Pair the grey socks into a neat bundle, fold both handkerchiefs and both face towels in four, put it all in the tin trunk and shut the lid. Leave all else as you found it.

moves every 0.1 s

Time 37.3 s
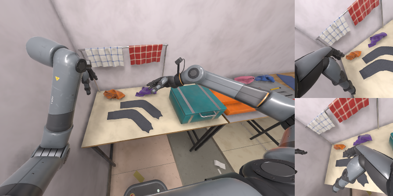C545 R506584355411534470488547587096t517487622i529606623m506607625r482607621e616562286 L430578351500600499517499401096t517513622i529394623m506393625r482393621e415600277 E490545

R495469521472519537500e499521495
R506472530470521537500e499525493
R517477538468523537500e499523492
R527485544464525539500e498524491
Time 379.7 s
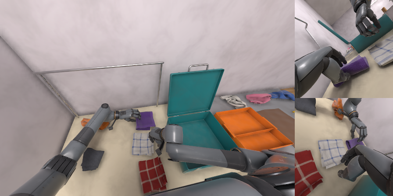C545 R514653308511598487436518575026t517526624i525568625m506568625r486568621e610597268 L481662354563577511424564486035t517478624i526427625m506427625r485427621e420611267 E490545

L488498497499500504500
L485497496499500504500i500499500
L484497497499500504500e485496496
L484497497499500505500e485495497
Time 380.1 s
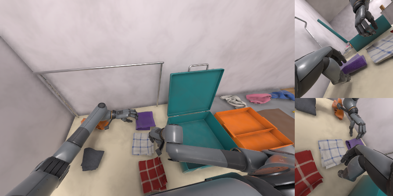C545 R514653308512598487436518575026t517526624i525568625m506568625r486568621e611596268 L475660353558581510420559485040t517481624i526425625m506425625r485425621e415610265 E490545

L484496497499500505500
L485490497498498508500
L487483498498497512500
L488480497497496514500
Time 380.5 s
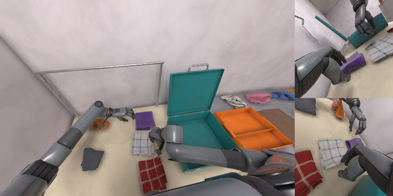C545 R514653308512598487436518575026t517526624i525568625m506568625r486568621e611597268 L468656352545589510413546481040t517481624i526425625m506425625r485425621e408607262 E490545

L489481497497496513500
L494488498499497508500
L498495500
hold
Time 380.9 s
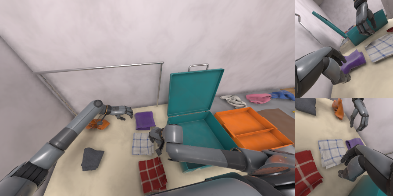C545 R514653308512598487436518575026t517526624i525568625m506568625r486568621e610597268 L466652351536593510410537477040t517481624i526425625m506425625r485425621e402604260 E490545

hold
R497499502501501500500 L497499501497493502500
R494498504501502501500 L494497502495485504500
R493497505501503501500 L493496502495483505500
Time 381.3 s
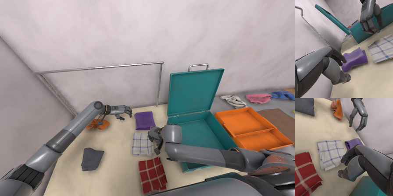C545 R513652309511599487437517576026t517526624i525568625m506568625r486568621e609598268 L464651351532594509412533466040t517481624i526425625m506425625r485425621e400603258 E490545

R493496505501503501500 L494495502495483505500
R493497505501503501500 L494495503495482505500
R494497506502503501500 L493496503495482505500
R494497505502503501500 L494497503495483505500
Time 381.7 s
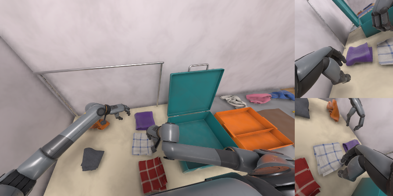C545 R510651312509599489441514580026t517526624i525568625m506568625r486568621e607600269 L460649353521597509423522440040t517481624i526425625m506425625r485425621e397602254 E490545

R493497505501503500500 L493496503495483505500
R493497505501503501500 L493496502495482505500
R493497505501503501500 L493497503495482505500
R493497505501503501500 L493496504495482505500
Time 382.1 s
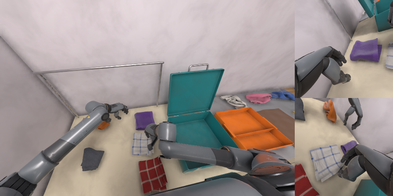C545 R507650314507599490445512582026t517526624i525568625m506568625r486568621e604603270 L457648354512599506440512420040t517481624i526425625m506425625r485425621e398604252 E490545

R493497505501503501500 L493496504495482505500
R494497505502503501500 L493496503495483505500
R494497505 L493497503495483505500
R494497505501502501500 L494496504495483506500
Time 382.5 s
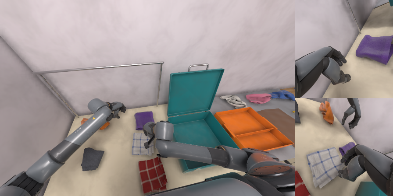C545 R504648316506599492448510585026t517526624i525568625m506568625r486568621e601605272 L454646355503600500463501407040t517481624i526425625m506425625r485425621e401607253 E490545

R491497506501503501500t500499500i500501500m500501500r500501500 L491496503495482505500
R483497511501505502500 L478496499497482503500
R474497516502507502500t500498500i500502500m500502500r500502500 L463496495499482501500i500501500m500501500r500501500
R468497518502507503500i500501500 L456496493501482501500
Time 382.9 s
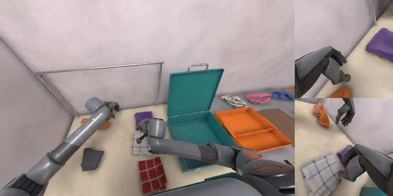C545 R495647321502600493455507589029t517524624i526570625m506570625r485569621e593609275 L442644355500600497489497401039t517481624i526425625m506425625r485425621e402608252 E490545

R467498518501507503500t500498500i500502500m500502500r500502500e469510517 L455496493501482501500t500499500
R468498518501507503500i500501500 L456495493501482500500
R470497519502507503500t500498500i500502500m500502500r500502500 L457495493501482500500r500501500
R470497519502507504500 L458496493501482500500i500501500m500501500
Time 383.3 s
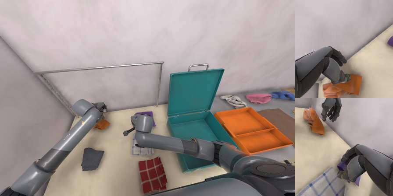C545 R482646330497600495464504593033t517523623i526572625m506572625r485572621e579613282 L423642352501600499516499401038t517480624i526426625m506426625r485426621e399608244 E490545

R469497518502507504500t500498500i500502500m500502500r500502500 L457496493501482501500t500499500i500500501
R468498518502507503500t500498500 L456496492500482501500i500501500
R471498517501507503500 L459495493501484500500e494496491
R482498511 L475497496501490500500
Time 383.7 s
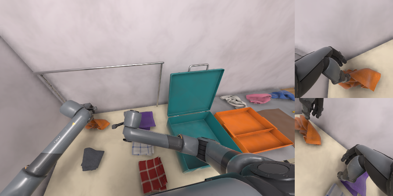C545 R469646337492600497473501596036t517521623i526573625m506573625r485573621e565615286 L406641349501600500540500408036t517480624i526427625m506427625r485426621e397607239 E490545

L491499499
hold
hold
hold
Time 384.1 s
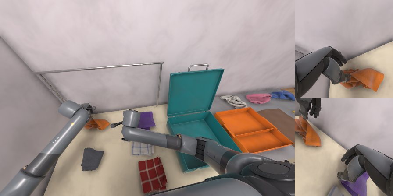C545 R468645337492600497473501596036t517521623i526573625m506573625r485573621e563615287 L405641349500600500541500409036t517480624i526427625m506427625r485426621e396607239 E490545

hold
R489504495505500502500 L500496501500498500500
R480507490509499503500 L501490502501497501500
R476507488510499503500 L501487502502497501500
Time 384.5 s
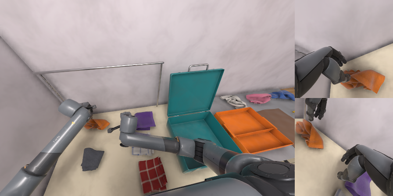C545 R463647335489599505473492596036t517521623i526573625m506573625r485573621e562616286 L405638349499600501543501410036t517480624i526427625m506427625r485426621e396607239 E490545

R476507488510499504500e490503497 L500488502502496501500
R476508487510498504500 L500488503501496501500
R476508488510498503500 L501488503501497501500
R476508488509499504500 L501488503502497501500
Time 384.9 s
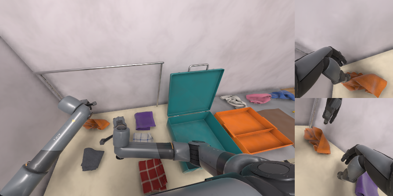C545 R452650331484597520471476593036t517521623i526573625m506573625r485573621e557617284 L405633351498600504548504412036t517480624i526427625m506427625r485426621e397607241 E490545

R476508489509499504500t500501500r500499500 L500489502502496501500
R476509493510499504500i500499500m500499500 L500489502
R476510499510499504500t500502500i500498500m500498500r500498500 L500489502501497500500
R476511502509499504500t500504500e482498502 L499488502501497501500
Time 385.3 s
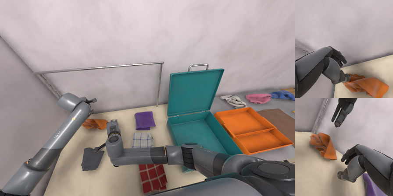C545 R442654329479592533472462588034t517522623i526572625m506572625r485572621e550618282 L405628352497600506552506415036t517480624i526427625m506427625r485426621e397607243 E490545

R476512502509499504500t500502500i500498500m500498500r500498500e481497502 L499488502501497501500
R476511502509499505500t500502500i500498500e479496500 L499488502502497501500
R476511502509499505500t501506499i500496499m500497499r500498500e477496499 L500488501502497501500
R476511502509500504500t500501500i500499500m500499500e474495499 L500488501501497501500
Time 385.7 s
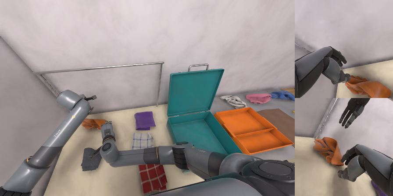C545 R432658330473586543474450583028t517525623i526569624m506570624r485570621e540617282 L405624352495600508555509417036t517480624i526427625m506427625r485426621e397606245 E490545

R478511502508500504500t500504500i500498500m500498500e474492502 L499489502501497501500
R486506502505499503500t500498500i500501500m500500501
R495502501t500498500 L500498500
R500500500500500500500i500501500
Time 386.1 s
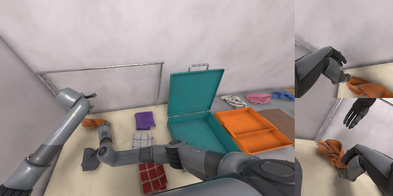C545 R426661331470581550475443578027t517526623i526569624m506569625r485569621e533614282 L405621353494599508558510419036t517480624i526427625m506427625r485426621e398606246 E490545

hold
hold
Re500494511
R500500499e498487520
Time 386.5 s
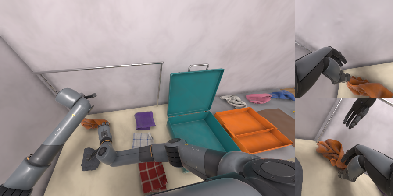C545 R426661331470581550475443578028t517525623i526569624m506569625r485569621e533613284 L404621353494599508558510419036t517480624i526427625m506427625r485426621e397606247 E490545

Re496483523
Re494481522
Re492481520
R498502502501501499500
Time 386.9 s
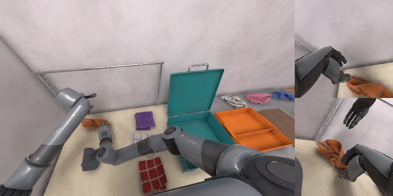C545 R426661331470581551476442578028t517525623i526569624m506569625r485569621e531606293 L404621353494599508558510419036t517480624i526427625m506427625r485426621e397606247 E490545

R496504503503502499500
R494504503504502499500 L500500500
R494504503504502499500
R494504503504502500500
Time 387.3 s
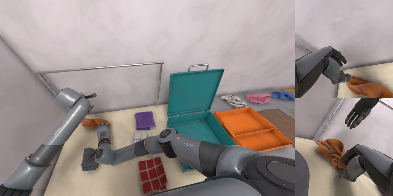C545 R423663333473578556477438575028t517525623i526569624m506569625r485569621e525605291 L404621353494599508558510419036t517480624i526427625m506427625r485426621e397606247 E490545

R494503504504502500500
R495502506
R497501508
R498500509
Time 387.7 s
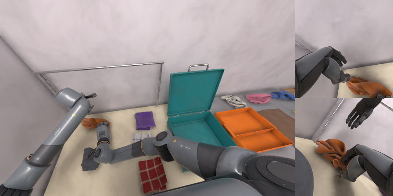C545 R422664336474577559478436574028t517525623i526569624m506569625r485569621e521605288 L404621353494599508558510419036t517480624i526427625m506427625r485426621e397606247 E490545

R497500509501500500500
R497500509
R497500509
R499500506
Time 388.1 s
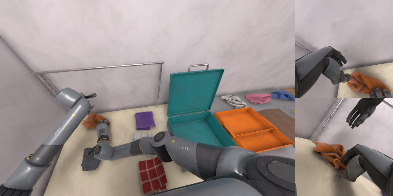C545 R420664340474576559478436573028t517525623i526569624m506569625r485569621e519604287 L404621353494599508558510419036t517480624i526427625m506427625r485426621e397606247 E490545

hold
R500500500
hold
hold
hold
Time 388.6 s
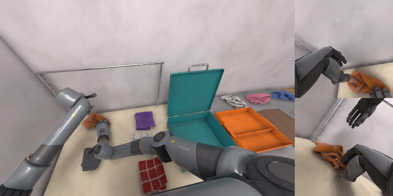C545 R420664340474576559478436573028t517525623i526569624m506569625r485569621e519604287 L404621353494599508558510419036t517480624i526427625m506427625r485426621e397606247 E490545

hold
R500499501t500502500i500498500m500498499r500498500e499496504
R499499502t500503500i500499500r500495500e498494505
R499499503t500501500m500497499r500498500
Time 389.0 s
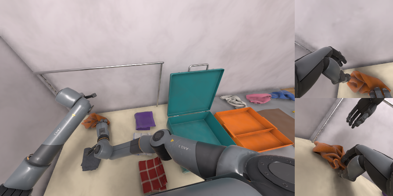C545 R420664340474576559478435573025t517527623i525568624m506568624r486566621e518603288 L404621353494599508558510419036t517480624i526427625m506427625r485426621e397606247 E490545

R499499503t500503500i500496500m500495500r500496500
R499498502t500503500r500498500
R499498502t500503500i500496500m500496500r500495500e498496503
R499498502t500503500i500496500m500497500
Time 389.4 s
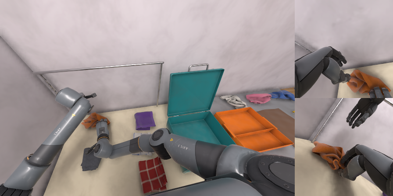C545 R420663341474576559478436573018t517529623i525564624m506563624r486563621e517602289 L404620353494599508558510419036t517480624i526427625m506427625r485426621e397606247 E490545

R499498502t500503500i500496500m500496500r500495500
R499499502t500503500i500496500m500496500
R500498502t500503500i500496500m500495500r500495500
R500498502t500503500i500496500m500495500r500495500
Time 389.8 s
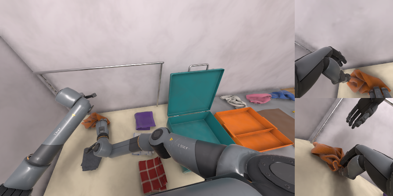C545 R419662342474576559478436573009t517533623i525559624m506558624r486558621e517601289 L404620353494599508558510419036t517480624i526427625m506427625r485426621e397606247 E490545

R500498502t500503500i500496500m500495500r500495500
Rt499504500i500496500m500495500r500495500
Ri500496500m500495500r500495500
Rt500504500i500495500m500495500r500495500
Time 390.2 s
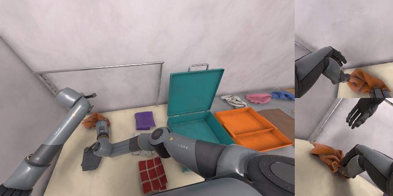C545 R419662343474576559478436573001t516536624i524554625m506552625r487550621e517601290 L404620353494599508558510419036t517480624i526427625m506427625r485426621e397606247 E490545

Rt500505500i500495500m500495500
Rt500506500i499494499
Rt501507498i500496498m500496498r500499500
R500499500499500500500t502515495i499491497m500493496
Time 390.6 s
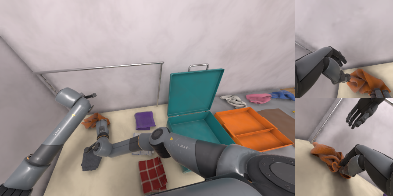C545 R419662343474576559478436573000t517536625i524552625m506551626r487548621e517601290 L404620353494599508558510419036t517480624i526427625m506427625r485426621e397606247 E490545

R502493499498500499500t502522492i499487495m500491495
R504487499497500498500t502523492
R505484499496501498500m500491496
R504484498495501498500
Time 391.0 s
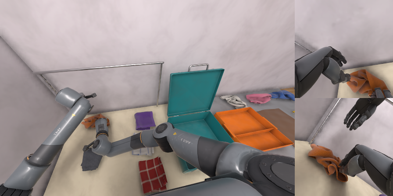C545 R421657342476579556477439576000t517537624i524551625m506551626r487548621e521600294 L404621353494599508558510419036t517480624i526427625m506427625r485426621e397606247 E490545

R504484498496500498500
R504485498496500498500
R503490499
hold
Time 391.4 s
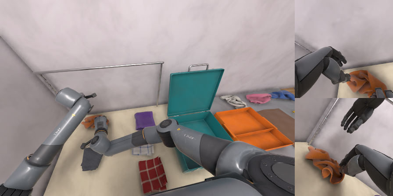C545 R422652341478583551476444580000t517537624i524551625m506551626r487548621e525598298 L404620353494599508558510419036t517480624i526427625m506427625r485426621e397606247 E490545

hold
hold
hold
hold
R507495500499501499500e506496507
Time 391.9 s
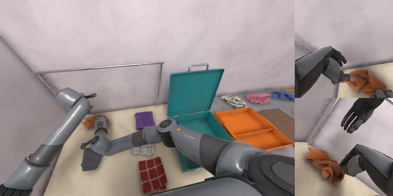C545 R422652341478583551476444580000t517537624i524551625m506551626r487548621e525598298 L404621353494599508558510419036t517480624i526427625m506427625r485426621e397606247 E490545

R515489500497502499500
R518486501497502498500
R518486501497502498500
R517487501497502498500
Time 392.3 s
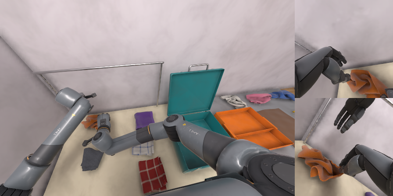C545 R429646341481585549477448582000t517537624i524551625m506551626r487548621e531597303 L404620353494599508558510419036t517480624i526427625m506427625r485426621e397606247 E490545

R517487501497502498500
R517487500497502498500
R517486500497502498500
R516484500497502498500e514494508
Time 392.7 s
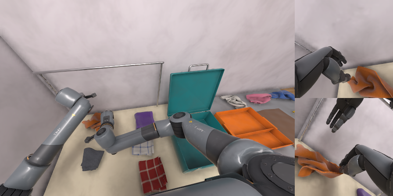C545 R436641341485588545478453585000t517537624i524551625m506551626r487548621e539596306 L404620353494599508558510419036t517480624i526427625m506427625r485426621e397606247 E490545

R514482501496502498500e512492508
R513480501496502498500
R513480500496502498500
R514480500497502498500
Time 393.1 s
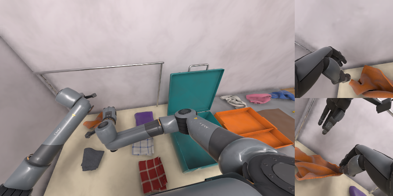C545 R443632341489591540479459589000t517537624i524551625m506551626r487548621e544594309 L404621353494599508558510419036t517480624i526427625m506427625r485426621e397606247 E490545

R514481500497502499500
R513481500496502499500
R513481500496502498500e508493506
R513480500497502498500e508492506
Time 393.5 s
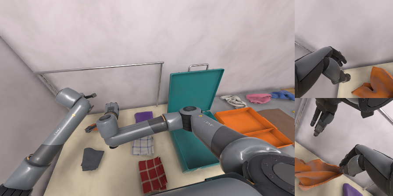C545 R449624341491593535481464591000t517537624i524551625m506551626r487548621e548591311 L404621353494599508558510419036t517480624i526427625m506427625r485426621e397606247 E490545

R514480500497502498500e508493505
R514480500496502498500
R513480500496502498500
R510479500496501499500
